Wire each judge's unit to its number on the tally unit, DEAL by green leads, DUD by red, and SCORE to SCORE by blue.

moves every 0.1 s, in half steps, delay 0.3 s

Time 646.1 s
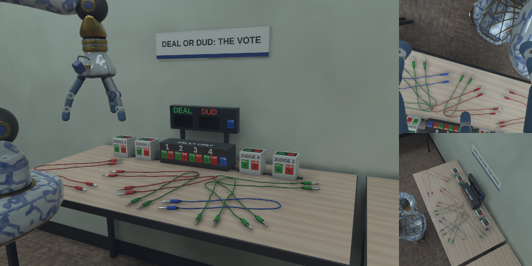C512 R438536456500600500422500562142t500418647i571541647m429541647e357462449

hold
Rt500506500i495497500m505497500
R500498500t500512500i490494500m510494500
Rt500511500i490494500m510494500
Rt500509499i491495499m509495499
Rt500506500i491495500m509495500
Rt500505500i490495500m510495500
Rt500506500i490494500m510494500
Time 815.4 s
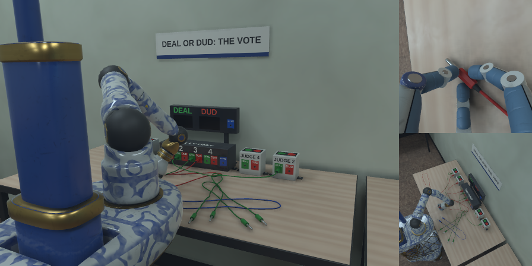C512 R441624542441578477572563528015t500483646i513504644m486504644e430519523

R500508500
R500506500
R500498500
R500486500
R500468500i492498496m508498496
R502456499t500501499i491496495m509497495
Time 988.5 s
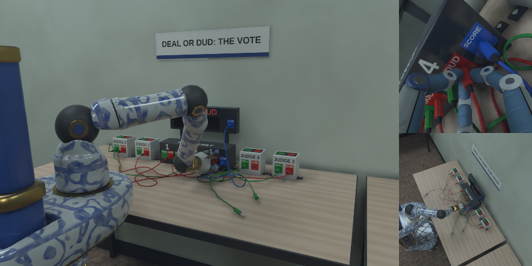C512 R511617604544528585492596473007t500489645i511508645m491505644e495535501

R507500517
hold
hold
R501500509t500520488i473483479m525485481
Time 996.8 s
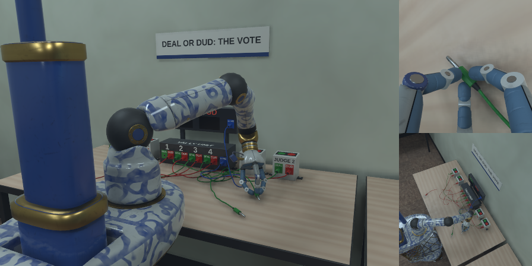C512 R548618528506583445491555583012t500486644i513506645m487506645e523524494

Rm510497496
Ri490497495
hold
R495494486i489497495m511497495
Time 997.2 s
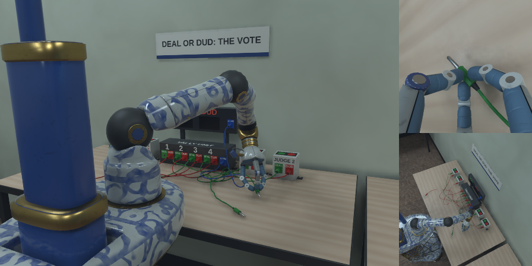C512 R548616527506583445491555583009t500490643i512505645m487505644e524524494

R488482462i489497494m511497494
R475474439t500502500i488497494
R456476426
R441482424498498501500e485424460
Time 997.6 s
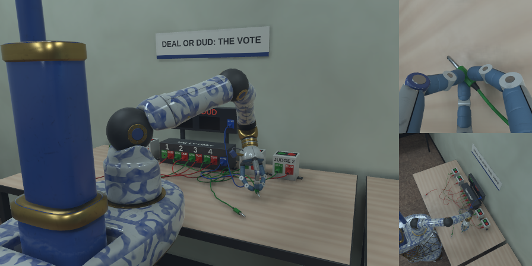C512 R547615524506583445491555583008t500490643i512505645m488505645e524520491

R432488425498496501500e458416488
R426486442496486501500m512498494e441420509
R420478465493470500500e438434518
R423472490490454500500e439450525
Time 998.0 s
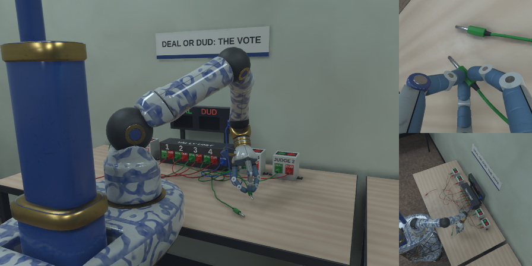C512 R535611508508583445490555583008t500491643i512505645m488505644e521503483

R429466512489444498500
R437464528488440496500
R443464537489438495500
R448464541491440494500t500501499i487498494
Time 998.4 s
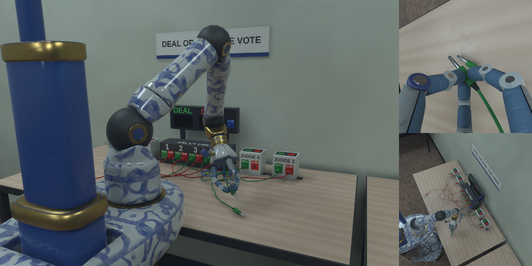C512 R520605505526580446466560572008t500491643i512505645m488505644e507491488

R453462544492440491500e450480519
R453464549493438490500e452482516
R455466548493440490500t500501500e453482513
R456466549495440489500m513499494e454482507
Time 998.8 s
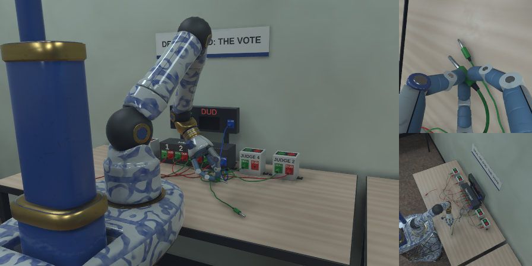C512 R509597513553574459441567546008t500491643i512505645m488505644e495486493

R455470550496440491500e458482502
R454474553498440494500e463482496
R454478556499442498500e472480490
R454480556500442500500e477482487
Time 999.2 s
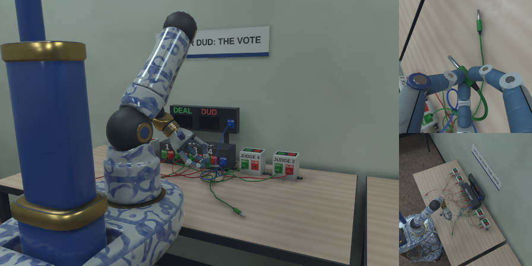C512 R500590525572568486433573514008t500491643i512505645m488505644e485482495

R454486556501442502500
R455490558501442502500
R453496559499442503500
R453500559498442501500t501500500i486498493
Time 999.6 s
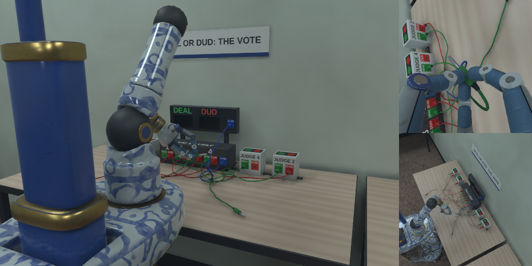C512 R490586538571568517434573484008t500491643i512505645m488505644e480478492

R455506558498442501500
R454510560499446503500e516508501
R454516563499450503500
R451520567498458504500
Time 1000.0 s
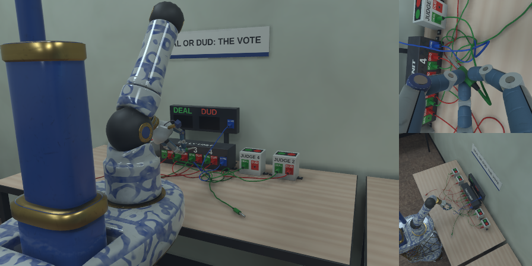C512 R479586552557569545447573456008t500491643i512505645m488505644e478476491

R448524572498470504500
R447526578498482504500t500499500
R447526582496488505500m513498493
R452528582496490505500
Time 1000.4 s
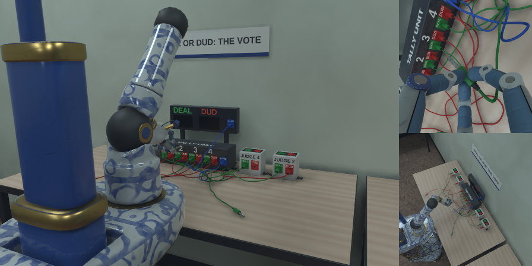C512 R467590566540571559461571441008t500491643i512505645m488505644e481482497

R452530582498492504500
R454530585498492504500
R459532586497492502500i485498493
R468534587497494502500
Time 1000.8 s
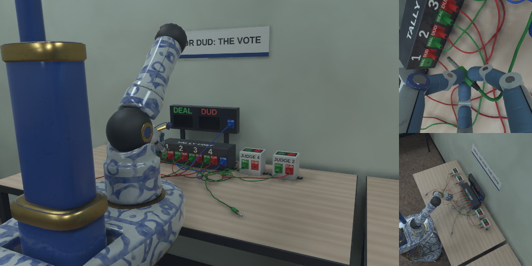C512 R455596584533573559465568436008t500490643i512505645m488505644e478492509

R472538590499496503500
R479542590
R492546588i485499493
R505546579
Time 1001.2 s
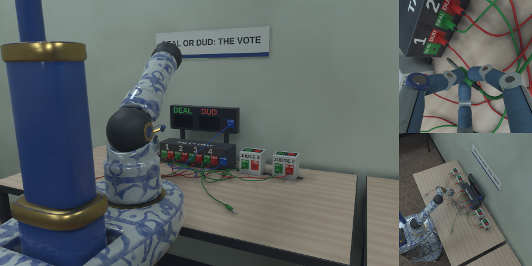C512 R447603603529575559467566432008t500490643i512505645m488506644e473506519

R518544565
R520534544t500499501
R514518520
hold
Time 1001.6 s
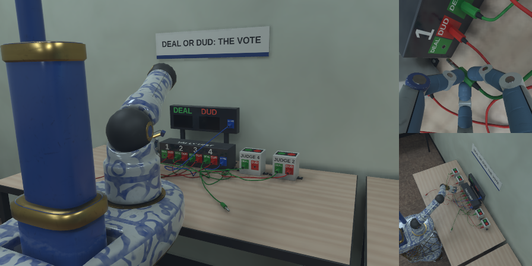C512 R447613620529575559467566432009t500490643i512505645m488506644e469521527

hold
R503500501500500500500
Rt500501500m513497494
hold
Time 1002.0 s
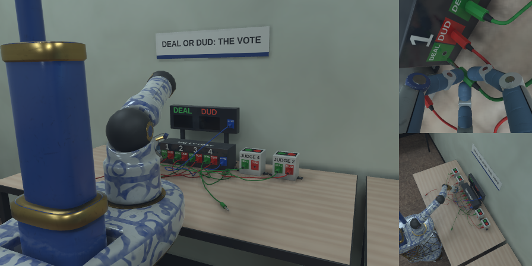C512 R448615622529575559467566433009t500489644i512505645m488506644e469524528

R493498500500494500500
R479496502500480500500
R467492505500470500500
R462492509500468500500i485500492m513496493e513498498
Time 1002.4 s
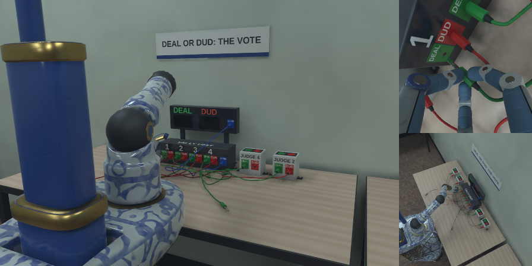C512 R448615623528575560469566432009t500489644i512505645m488506644e469524527

R462494509500470500500
R468498510500476500500
R481498508i485500493
R497500502501502502500
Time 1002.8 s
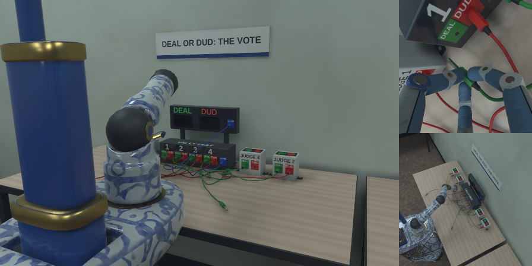C512 R440613624514575564485566426009t500490644i512505644m488506644e471523527

R514500495501516502500
R532504490500528500500
R544506489500534500500
R546506490500534500500
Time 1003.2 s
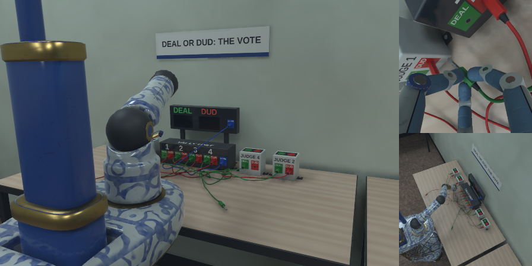C512 R439613625514575565484566427009t500490644i512505644m488506644e470523527

R535504491500526500500
R515502494m514497493
R503500498500504500500
hold
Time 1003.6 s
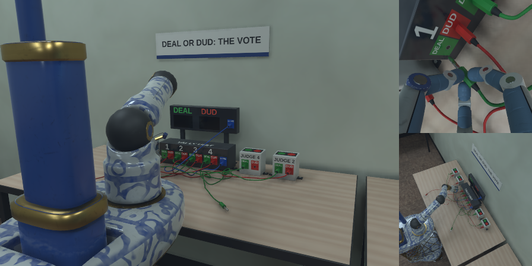C512 R448615623528575560468566432009t500490644i511506644m487505644e469524528

R500500500
hold
R501500504499498496500
R501500509498496487500
R500500510497498485500i486499494
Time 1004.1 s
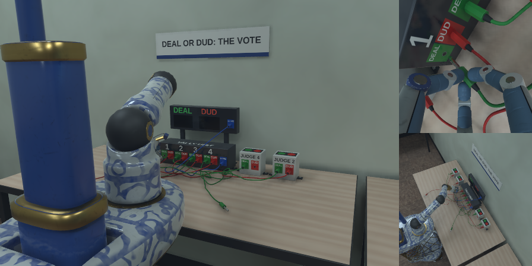C512 R448615622529575559467566433009t500490644i511506644m487505644e469524528

R497500507497498488500
R501500504496500491500
R501500504496500491500i486499493
R502500506
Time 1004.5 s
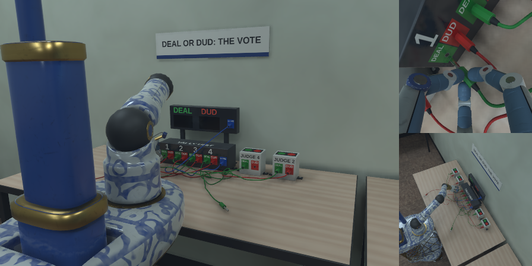C512 R448615624534574558474567431009t500490644i511506644m488505644e465527529

R505498511501500497500
R506498513
R505498511i486499494
R505500507m515498493
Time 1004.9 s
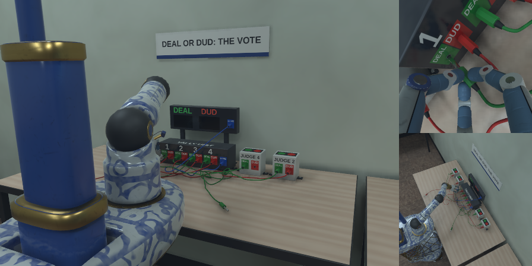C512 R449615626538573557477567429009t500490644i511506644m487505644e463529529

Ri487499494
hold
hold
R503498501506500513500t500504497i481496490m519495489
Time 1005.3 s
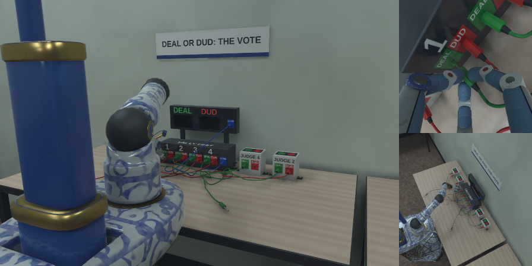C512 R450615627538573557477567429009t500490644i512506645m488506645e463530530

R507500503514500527500t500506497i480496489m520494488
R508500502516500535500
R507500503514500531500t500502499m521495488
R505500504502500506500i480495488
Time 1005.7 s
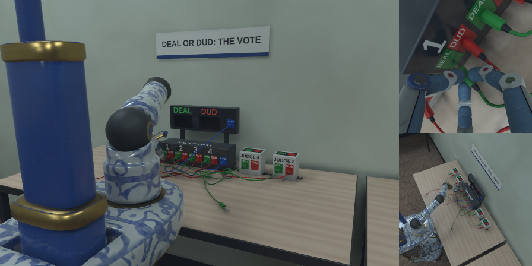C512 R450615628531573561471568433007t500492642i511506644m488506644e467528529

R502498506491500480500t500506497i483490490m517491490
R498500508484500470500
R498500508482500474500i483491490
R502500506497500495500
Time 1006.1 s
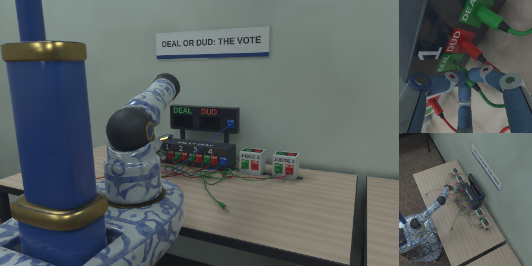C512 R451615628527573563467568434005t500493642i511506644m488505644e469527528

R505502504510500515500
R507500503510500515500
hold
R502500503501500502500
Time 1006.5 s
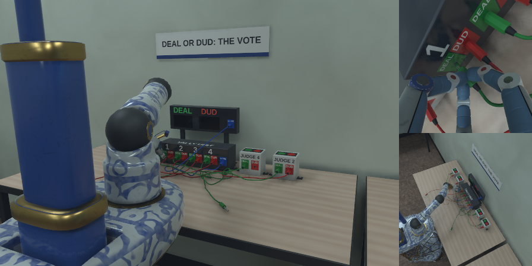C512 R451615629531574560471567432003t500495641i511503644m489503644e467529529

hold
hold
R501500502t500499500i489496494m511497494
R500500500t500491503i499502499m501503499
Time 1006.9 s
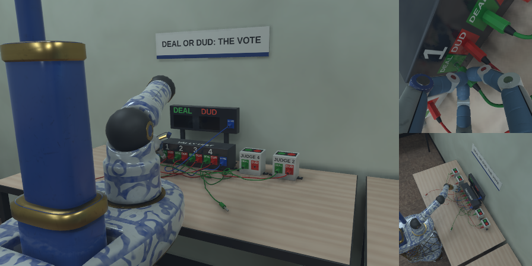C512 R451615629528574561469568433003t500495641i511503644m489503644e468528529

Rt500485505i506507502m494507502
R498500497503500498500i508508503m493508503
R496506491514500493500i508508503m493508503
R493508486525502487500t500497501i506505502
R489510481531502486500i505505502m499501501
R488510479535502483500
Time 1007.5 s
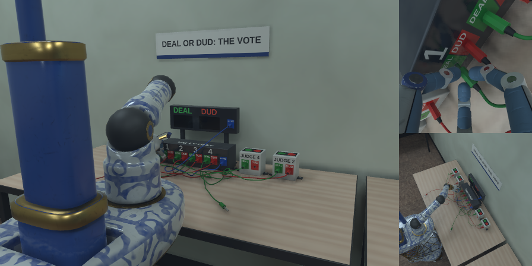C512 R451615629529573562469568434018t500482646i514508645m485508645e468527529

R489510481535502484500m501499500
R489510481535502483500t500502500i499501500m503498499
R490510482535502484500t500504499i494497498m505496498
R492508488533502485500t500512495i483490492m516491492
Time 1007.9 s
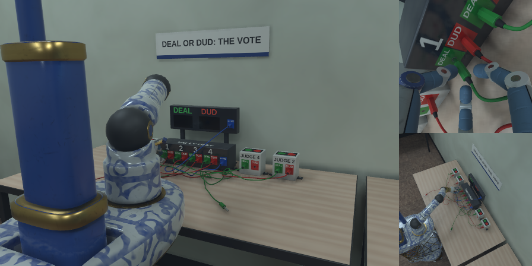C512 R449616625537551577478586454027t500480647i519511647m481511647e462529529

R495504493522502490500t500503499i496498498m503498499
Rt500509496i489494494m510494494
R502498499502500499500t500494503i507505504m493504504
R500498500t500497502i505503504m496502503
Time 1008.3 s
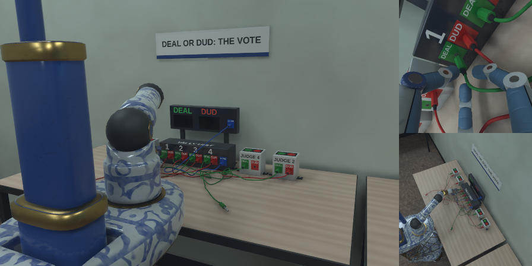C512 R448618622543528586488596475008t500487644i510506643m490506643e456537531

Rt500499503i503502504m497502504
Ri499499502
Rt500504501i496498501m503498501
Rt500502500i498499500m501499500
